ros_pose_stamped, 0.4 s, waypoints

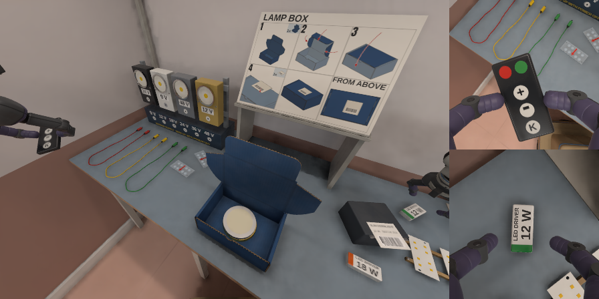R 396 -648 889, 14 -40 -91, -94 -35 1, 56, tips 0 -37 146, 0 36 146. L 400 378 1151, 56 6 -82, 10 -99 0, 38, tips 0 27 130, 0 -27 131. Base. Head 0 41. Camera 105 -1 1370, 75 0 -66, 0 -100 0
right_pose: {position: {x: 0.3962, y: -0.6477, z: 0.8887}, orientation: {x: 0.803, y: -0.556, z: 0.176, w: 0.126}}
right_gripper: {position: 0.0563}
right_thumb: {thumb_x: 0.0000, thumb_y: -0.0369, thumb_z: 0.1459}
right_index: {index_x: 0.0000, index_y: 0.0360, index_z: 0.1462}
left_pose: {position: {x: 0.4004, y: 0.3779, z: 1.1505}, orientation: {x: -0.954, y: -0.048, z: -0.295, w: 0.016}}
left_gripper: {position: 0.0381}
left_thumb: {thumb_x: 0.0000, thumb_y: 0.0272, thumb_z: 0.1303}
left_index: {index_x: 0.0000, index_y: -0.0274, index_z: 0.1310}
base: {forward: 0.0000, left: 0.0000, turn_left: 0.000}
head: {pan: 0.001, tilt: 0.720}

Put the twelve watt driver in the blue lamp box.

right_pose: {position: {x: 0.4034, y: -0.6621, z: 0.8170}, orientation: {x: 0.800, y: -0.559, z: 0.175, w: 0.127}}
right_gripper: {position: 0.0541}
right_thumb: {thumb_x: 0.0000, thumb_y: -0.0358, thumb_z: 0.1459}
right_index: {index_x: 0.0000, index_y: 0.0355, index_z: 0.1472}
left_pose: {position: {x: 0.4012, y: 0.3779, z: 1.1513}, orientation: {x: -0.954, y: -0.048, z: -0.295, w: 0.016}}
left_gripper: {position: 0.0231}
left_thumb: {thumb_x: 0.0000, thumb_y: 0.0241, thumb_z: 0.1293}
left_index: {index_x: 0.0000, index_y: -0.0217, index_z: 0.1291}
